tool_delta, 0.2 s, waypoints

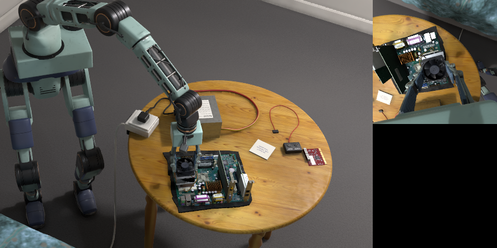R 116 1446 1286, 5 100 0, -99 5 -16, 59. Camera 1548, 6 70 72, 100 -8 0

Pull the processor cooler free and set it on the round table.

R497514478499500500490
